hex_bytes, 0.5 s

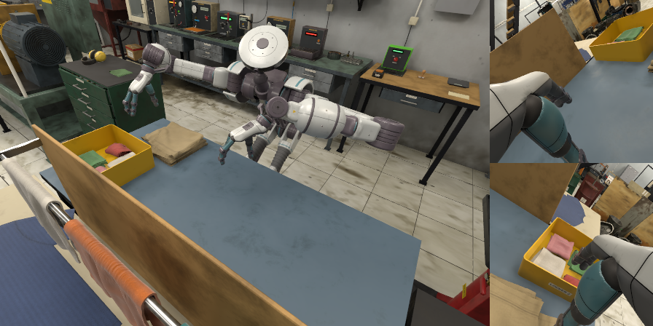R -467 575 1161, 0 100 -1, -61 -1 -79, 118, tips 21 -11 153, 30 128 154, 5 128 155. L -1 615 840, -15 99 -8, 87 17 46, 116, tips 21 11 153, 30 -123 156, 6 -127 155. Base. Camera 825, 3 61 79, 100 -5 0

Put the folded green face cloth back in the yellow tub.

8047DB7F97F87FC7F300080080080080080080080080080080C80D7FB8008008000008008008008008008008007F3802800800800
